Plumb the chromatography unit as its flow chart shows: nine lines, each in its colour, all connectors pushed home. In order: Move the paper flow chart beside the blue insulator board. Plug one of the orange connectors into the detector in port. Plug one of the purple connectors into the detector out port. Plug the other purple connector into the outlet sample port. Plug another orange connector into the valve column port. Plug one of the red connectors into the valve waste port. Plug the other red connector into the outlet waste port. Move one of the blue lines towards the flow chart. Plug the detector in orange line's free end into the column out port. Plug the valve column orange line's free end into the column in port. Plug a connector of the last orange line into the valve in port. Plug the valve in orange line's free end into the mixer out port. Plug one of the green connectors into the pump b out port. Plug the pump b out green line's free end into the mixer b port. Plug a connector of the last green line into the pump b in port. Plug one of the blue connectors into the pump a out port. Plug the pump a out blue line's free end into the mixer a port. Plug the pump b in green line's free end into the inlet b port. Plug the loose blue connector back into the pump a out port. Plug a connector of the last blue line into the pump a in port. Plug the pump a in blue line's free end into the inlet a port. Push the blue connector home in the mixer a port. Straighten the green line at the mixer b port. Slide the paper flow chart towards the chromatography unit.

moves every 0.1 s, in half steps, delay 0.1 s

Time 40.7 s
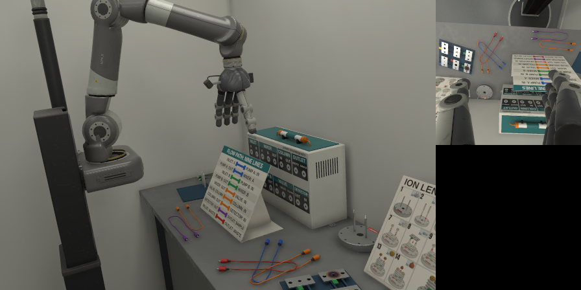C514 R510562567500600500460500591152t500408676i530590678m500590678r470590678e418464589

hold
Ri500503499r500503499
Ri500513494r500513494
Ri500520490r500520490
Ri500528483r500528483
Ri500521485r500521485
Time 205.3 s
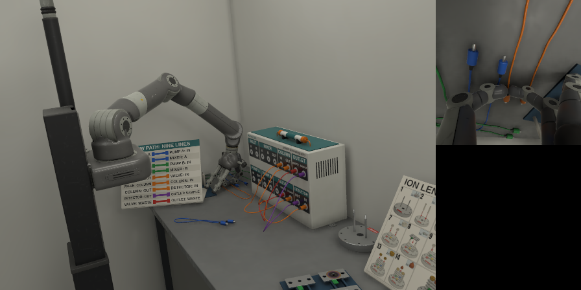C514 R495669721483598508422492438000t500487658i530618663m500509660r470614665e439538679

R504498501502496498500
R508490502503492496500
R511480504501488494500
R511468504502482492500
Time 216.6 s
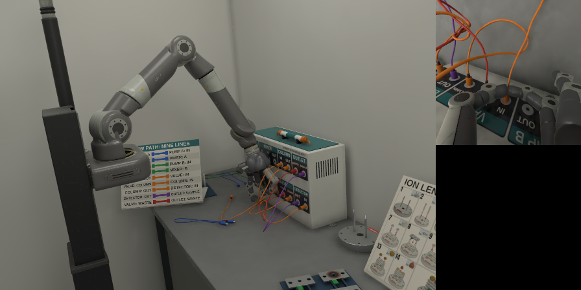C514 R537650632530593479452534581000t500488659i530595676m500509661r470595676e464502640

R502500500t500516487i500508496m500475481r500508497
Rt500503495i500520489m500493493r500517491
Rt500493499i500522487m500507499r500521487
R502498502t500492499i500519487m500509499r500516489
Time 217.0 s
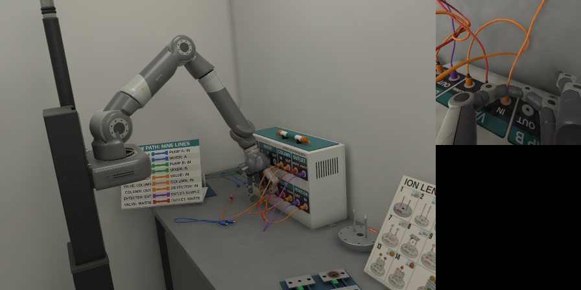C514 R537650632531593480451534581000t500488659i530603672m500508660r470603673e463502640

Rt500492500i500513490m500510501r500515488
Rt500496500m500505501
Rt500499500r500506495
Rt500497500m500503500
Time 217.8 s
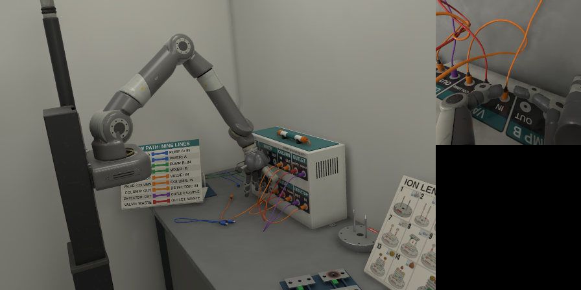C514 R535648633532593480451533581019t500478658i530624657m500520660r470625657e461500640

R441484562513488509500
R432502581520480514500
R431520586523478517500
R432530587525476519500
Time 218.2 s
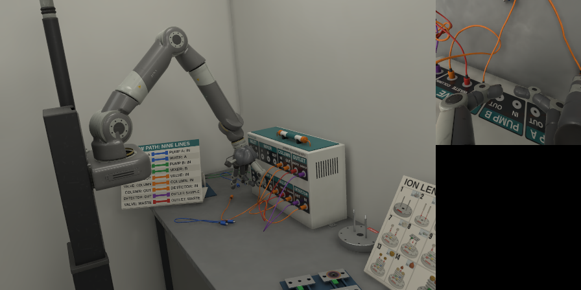C514 R522645646527596492442523578020t500478658i530625657m500520660r470625657e457493636

R426524590523476521500
R420514587521480520500
R429518574517484516500
R447530555512488512500
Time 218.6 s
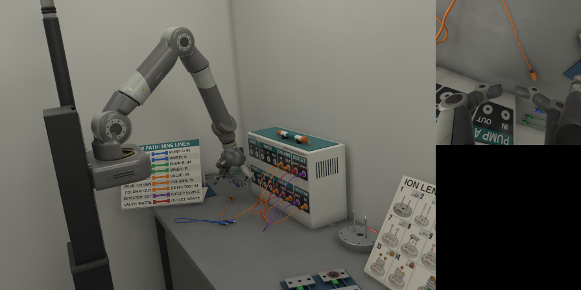C514 R505650666513599511427502569020t500478658i530625657m500520660r470625657e464494627

R469536535508492510500
R485534515505496505500
R493524505504498503500
R498516502
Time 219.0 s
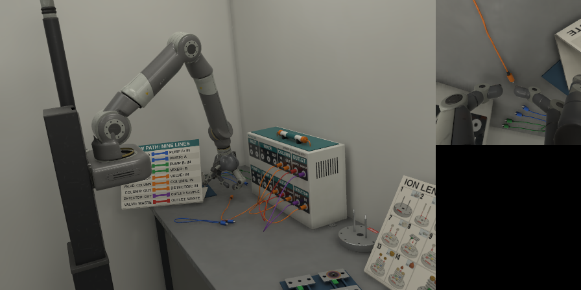C514 R497657675506598517423494564020t500478658i530625657m500520660r470625657e469500627

hold
hold
hold
hold
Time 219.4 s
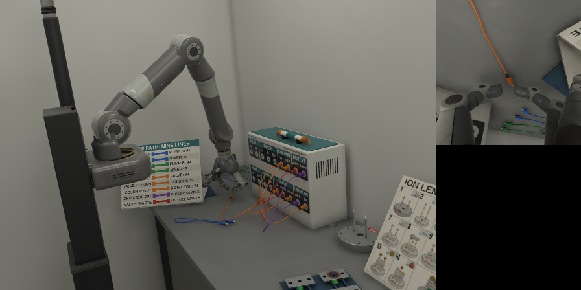C514 R497659675505598518423493563020t500478658i530625657m500520660r470625657e471501627

R497506495
R495514493500498500500
R494524491
R496530491
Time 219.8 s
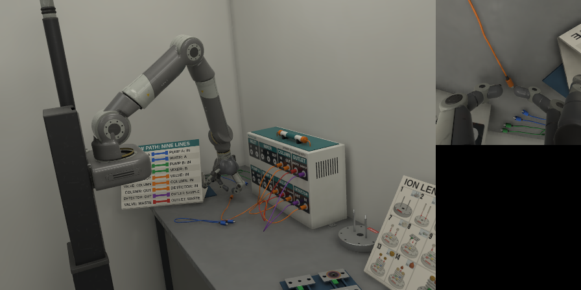C514 R496660674505598518423493563020t500478658i530625657m500520660r470625657e471502627

R495534495
R498530500
R500524500
R500516498
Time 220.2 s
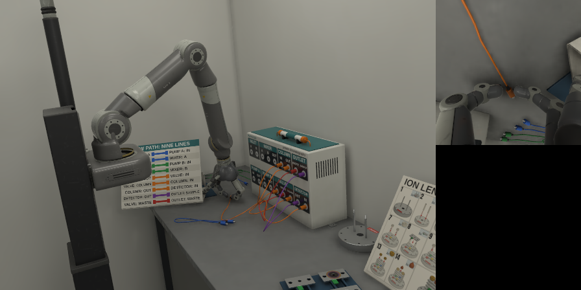C514 R495667673505598518422493563020t500478658i530625657m500520660r470625657e474507630

Ri500502498
hold
hold
Rt500505501i500498502m500495500
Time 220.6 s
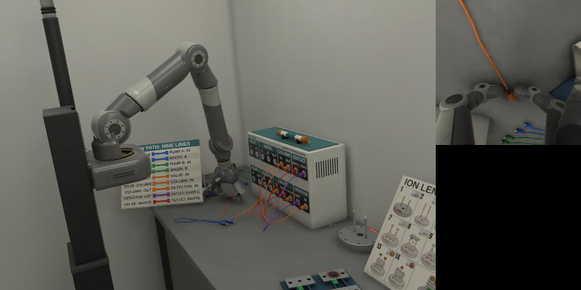C514 R496669673505598518422493563019t500478657i530627655m500520660r470625657e474509631

Rt500504501i500498502
Rt500504500m500495500
Rt500503500m500495500
Rt500503500m500495500
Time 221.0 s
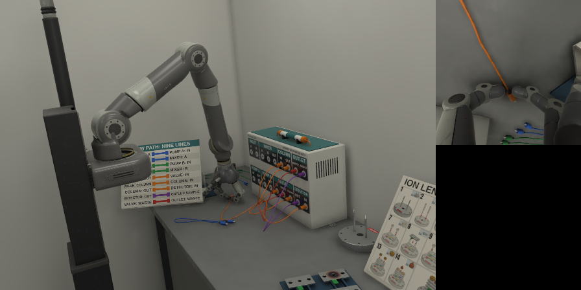C514 R496669673505598518422493563011t500481658i530626655m500516660r470625657e474508631

Rt500503500m500495500
Rt500504500m500495500
Rt500504500m500495500
Rt500504500m500495500
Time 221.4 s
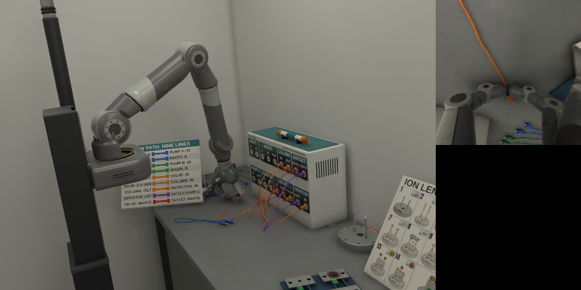C514 R496669673505598518423492563003t500485658i530626656m500510660r470625657e474509631

Rt500499500m500499499
Rt500502499i500497502m500495497r500498502
Rt500503498i500495504m500494496r500494505
Ri500494505m500494497r500493506
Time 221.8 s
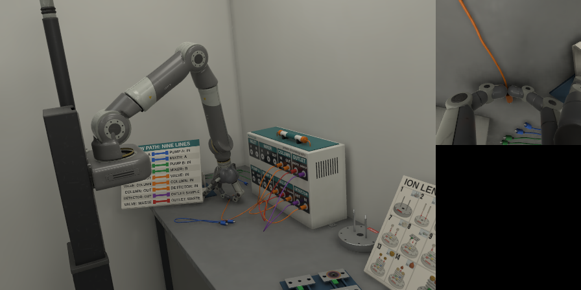C514 R495669673505598518422492563000t500486658i530625656m500509660r470625657e474509631

R500502500i500496503r500493506
Rr500493505
Ri500498502r500496503
Rr500497502
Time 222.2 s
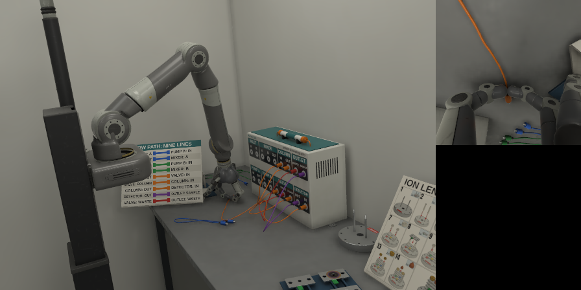C514 R495669673504598519423492563000t500486658i530619662m500508660r470616664e475509630

hold
R498502500498498498500r500498501
R500494500
R500480498498500498500
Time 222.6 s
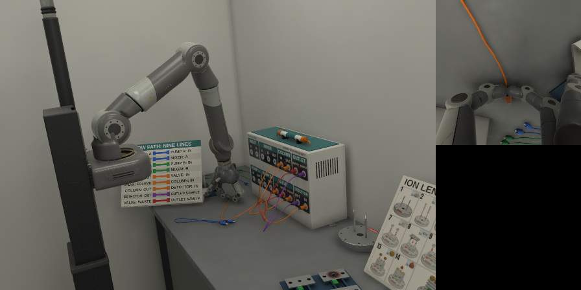C514 R495669673504598518422492562000t500486657i530619662m500508660r470613666e475509630

R505456495497502495500
R510436488495506495500i500499501
R526424468487512493500r500499501
R547420448481520490500i500498501e434438514
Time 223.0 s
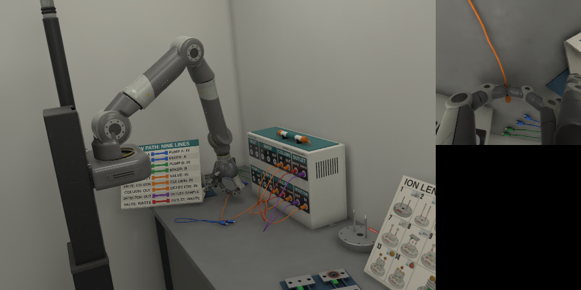C514 R497660672507598516423495564000t500486658i530618663m500508660r470612666e470501629

R559426434478526488500i500499501e435448520
R563432427476526487500e446462518
R557424425476524489500i500498501
R546410429477522492500i500500499r500501500
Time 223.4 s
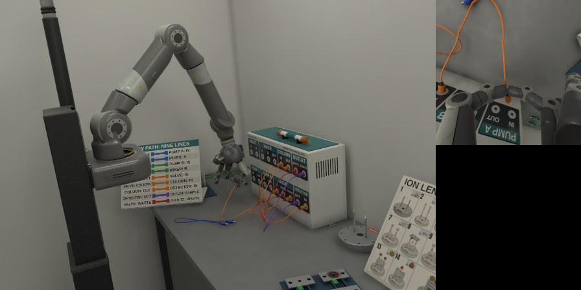C514 R509644657517599499436511576000t500486658i530617663m500508660r470611667e457490631

R542404431479522494500i500501499
R546410429479522494500i500497502
R551434434480520496500r500503497
R554464443484514497500r500505496
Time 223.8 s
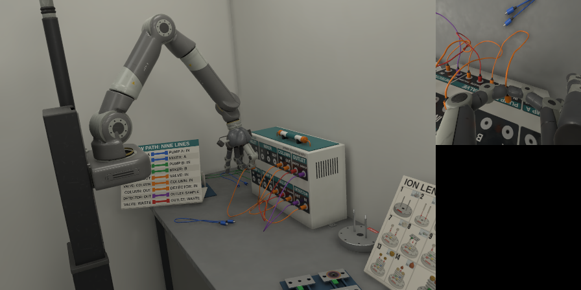C514 R519624641520596482450526583000t500486658i530616664m500508660r470613667e448481627

R550488451488508498500r500503498
R542504461494506499500r500498501
R531510475r500498501
R519510485498500500500i500497502r500499501
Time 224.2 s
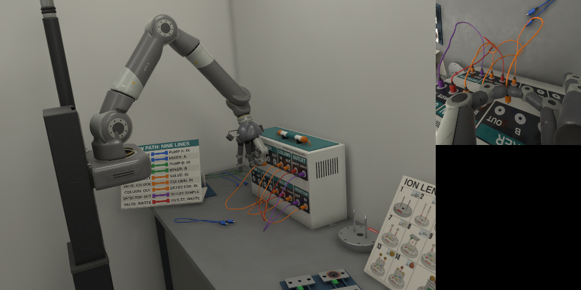C514 R529620631520594473457533584000t500486658i530612667m500508660r470616665e451483627

R509504494i500494504r500494504
Ri500493504r500494504
R500500498i500494503r500496502
Ri500495503r500496502
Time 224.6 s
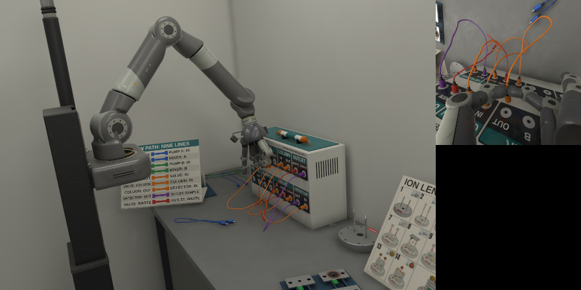C514 R532621629520594472457534584000t500486658i530607670m500508660r470610669e453484627

Rr500495503
R500498500501500496500r500494503
R500496500503498493500
R500492498506496489500
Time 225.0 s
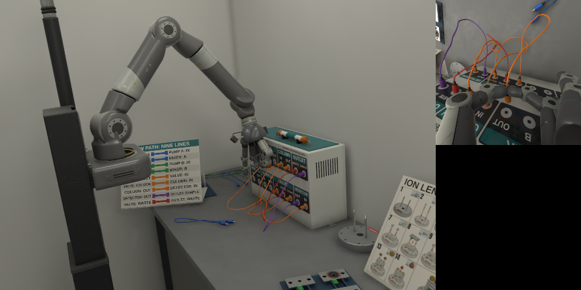C514 R532621628521594472457534584000t500486658i530603673m500508660r470604672e453484627

R502490498507494487500
R500492498506494489500
R500494500503496493500
R500498500503498496500
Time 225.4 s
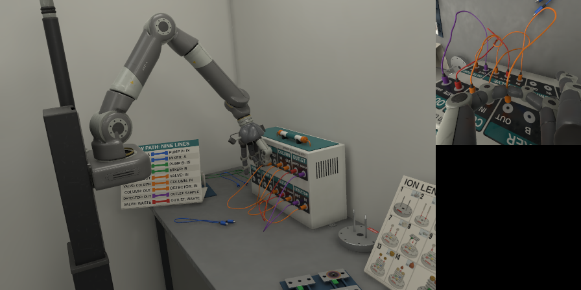C514 R532619628530593478457534584000t500486658i530602673m500508660r470602672e449481625

hold
hold
R504496503
R507494505
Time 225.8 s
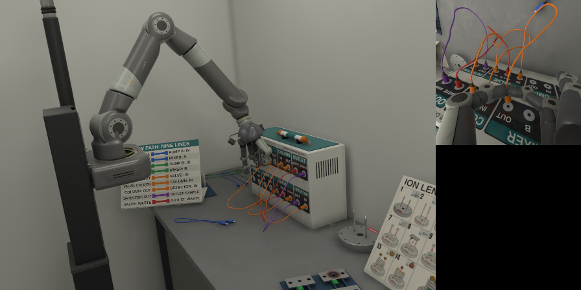C514 R532619628531593479457534584000t500486658i530602673m500508660r470602672e448480625

R509496506
R511502504
R509504504
R508504502
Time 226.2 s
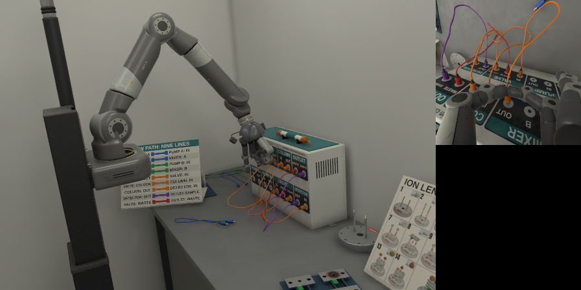C514 R534618630531593479457534584000t500486658i530602673m500508660r470602672e449481625

R508502502
R506502503
R503500507
R502498511500496500500i500501499r500501500
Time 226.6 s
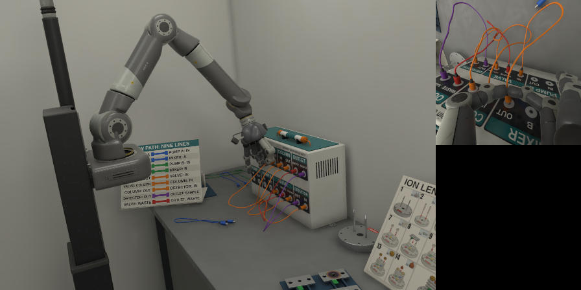C514 R536619630531593479457534584000t500486658i530602673m500508660r470602672e450482626

R500496510500494500500i500503498r500503499
R500496510500496500500i500504498r500504498
Rt500504498m500494496
R501498504500498500500i500501499m500493496r500501499
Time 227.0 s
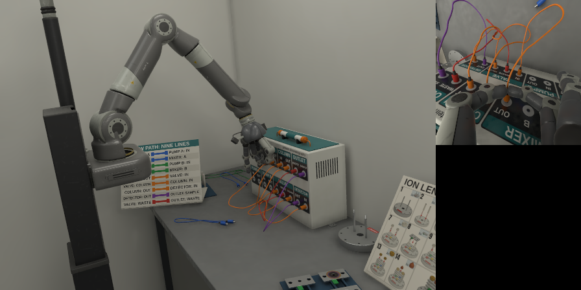C514 R535619631531593479455534583000t500486658i530605671m500508660r470605671e450482626

Ri500499500m500492496r500499500
Rt500506497i500498501m500491495r500498501
Ri500497502r500497502
Rt500507496i500496502m500490494r500496502
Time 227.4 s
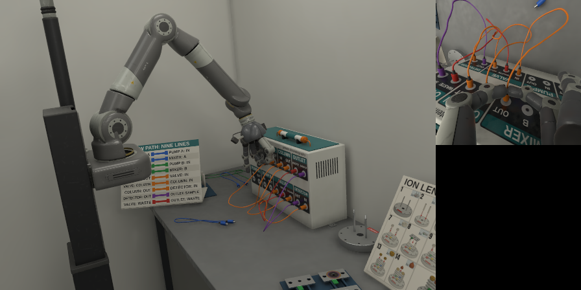C514 R535619631531593479454534582000t500486658i530605671m500508660r470605671e450482626

R503500505i500501500m500489494r500501500
R505500505500498500500t500508496i500505497m500488493r500505497
R507500507500496500500i500506496r500507496
R511498508500494500500t500509495i500505497m500487492
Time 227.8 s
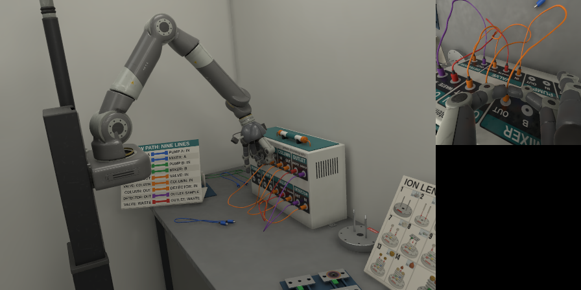C514 R535619631531593479454534582000t500486658i530605671m500507660r470605671e450482626

R515498509m500486492r500503498
R518498512500496500500t500510494m500486491
R520498512
R522496512t500511493i500499500m500484490
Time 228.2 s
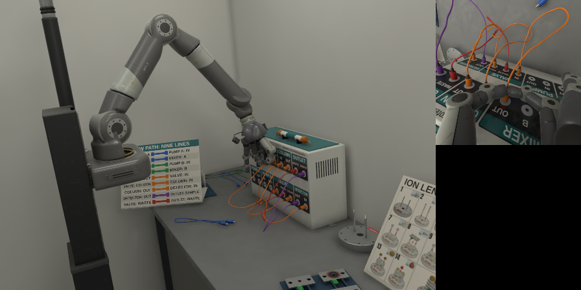C514 R536619632531593480452534581000t500486658i530610668m500507660r470609668e451483625

R516498511
R518496512t500512493i500499501m500483489r500499501
hold
Rt500512492i500498501m500481488r500498501
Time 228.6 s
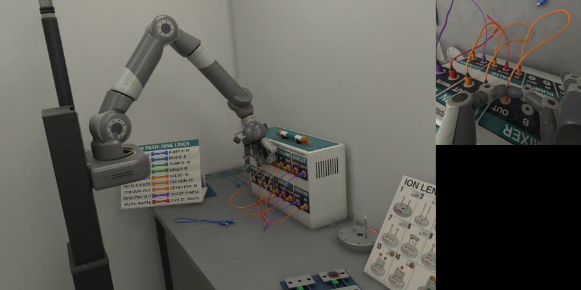C514 R537619632531593480452534581000t500486658i530609668m500507660r470610668e452483626

hold
Rt500513492i500498501m500480487r500498501
hold
R513498509t500514491i500499501m500478486r500498501
R504500503i500498501m500478485r500498501
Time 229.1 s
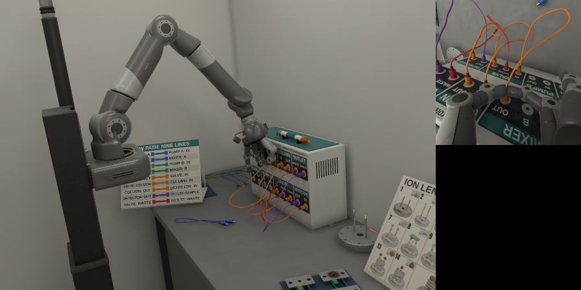C514 R537619632531593480452534581000t500486658i530607670m500508660r470607670e452483626

R502500500t500512492i500501499m500481488r500501500
R502500500t500505495i500509494m500493494r500510494
Rt500497499i500517488m500506499r500514490
Rt500495499i500516488m500510500r500515488
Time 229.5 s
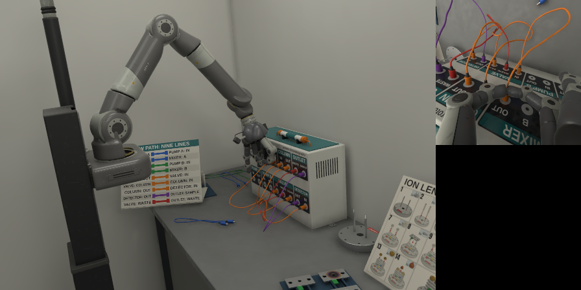C514 R537619632531593480451534581000t500486659i530608669m500507660r470609669e451482625

Rt500494500m500511501
Rt500494500m500507501r500506495
Rt500495501m500502501
hold
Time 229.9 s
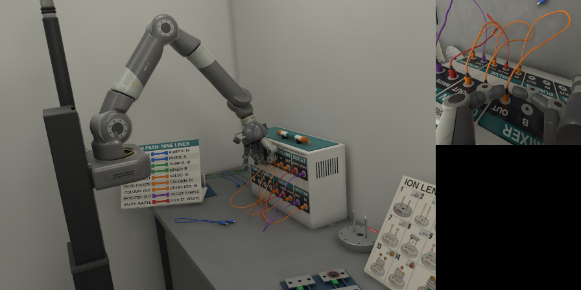C514 R537619632532593480451534581013t500481657i530624658m500518660r470624657e451482625

R496496501t500494500m500506500
R489490504t500495500
R477482514500504500500
R462476527500510502500
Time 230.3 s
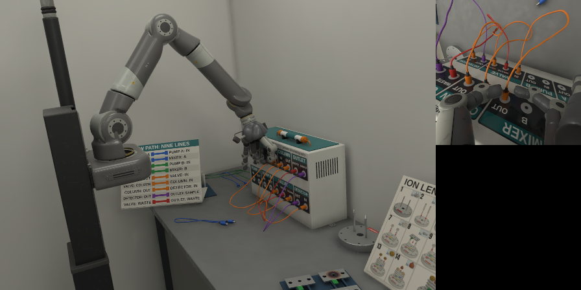C514 R536618633532593480451534581023t500476658i530624657m500522660r470625657e450482625

R444476548502520502500
R430478570504530501500
R423488583504540503500
R424498591506548503500
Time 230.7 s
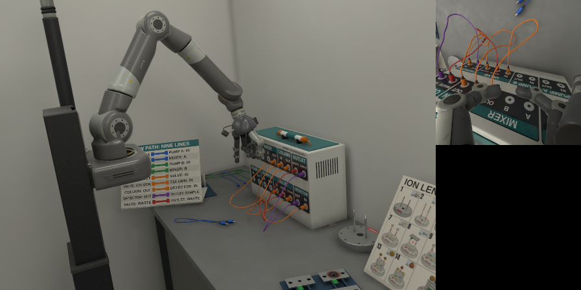C514 R524613643528593478463532587026t500474658i530624657m500524660r470625657e442478628

R429506596506554503500e477520557
R434512599506558501500
R441516605508560502500
R447520606508562500500
